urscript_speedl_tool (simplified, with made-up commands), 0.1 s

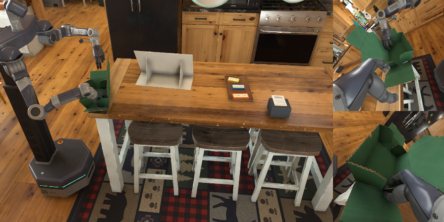R -466 1150 1518, 19 98 1, 11 -3 99, 20, tips 15 40 123, 20 51 119, 4 98 126, -15 97 122, -28 101 104. L -527 1036 1866, 2 100 -8, -33 8 94, 75, tips 14 -1 124, 24 -92 126, 6 -91 126, -10 -41 65, -21 -39 60. Base. Camera 1170, -1 62 78, 100 2 0

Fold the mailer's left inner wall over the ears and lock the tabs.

right: speedl(in_tool([0.000, 0.000, 0.000, 0.00, 0.00, 0.00]), a=5)
right: rq_move(242)
right: set_thumb([0.000, 0.000, 0.000])
right: set_index([0.000, 0.000, 0.000])
right: set_middle([0.000, 0.000, 0.000])
right: set_ring([0.000, 0.000, 0.000])
right: set_little([0.000, 0.000, 0.000])
left: speedl(in_tool([0.092, -0.089, -0.011, -0.09, -0.11, -1.10]), a=5)
left: rq_move(57)
left: set_thumb([0.006, -0.009, 0.008])
left: set_index([-0.009, 0.006, -0.007])
left: set_middle([0.000, 0.000, 0.000])
left: set_ring([0.000, 0.000, 0.000])
left: set_little([0.000, 0.000, 0.000])
set_base([0.000, 0.000, 0.00])
